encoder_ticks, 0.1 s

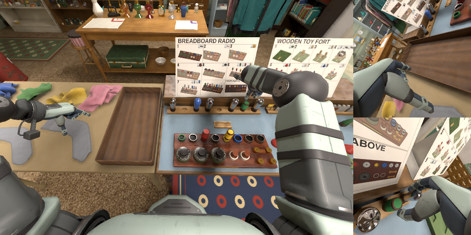R joints 113 11 8 57 43 -22 23, 652 -381 880, 1 0 -100, 50 -87 0, 45, tips 12 10 104, 20 68 106, 5 67 105, -8 34 55. L joints 151 9 -59 118 -62 -18 -54, 402 387 975, 0 0 -100, -86 50 0, 61, tips 12 11 103, 13 -89 104, 5 -36 62, -9 -34 55. Torso joints 670. Base. Camera 127 13 1396, 59 0 -81, 2 -100 1
3334,2169,2142,2696,2533,1801,2306,45,12,10,104,20,68,106,5,67,105,-8,34,55,3766,2152,1382,3391,1343,1842,1430,61,12,11,103,13,-89,104,5,-36,62,-9,-34,55,670,0,0,2048

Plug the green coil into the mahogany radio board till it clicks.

3306,2170,2143,2693,2522,1817,2312,45,12,10,104,20,68,106,5,68,105,-9,34,55,3765,2152,1382,3390,1344,1843,1431,61,12,11,103,13,-90,104,5,-36,62,-9,-34,55,670,0,0,2048
